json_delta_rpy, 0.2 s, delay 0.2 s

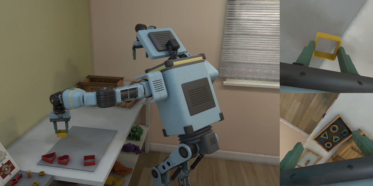R 431 20 411, 0 0 -100, 0 100 0, 110. L 277 739 86, -1 0 -100, 54 84 0, 51. Base. Camera -1098 1235 841, 74 -58 -35, -62 -79 1

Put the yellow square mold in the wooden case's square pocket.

{"left": {"position": {"x": 16.0, "y": -45.0, "z": 1.4}, "rotation": {"roll": -0.3, "pitch": 0.1, "yaw": -1.7}, "grip": 0.41}}
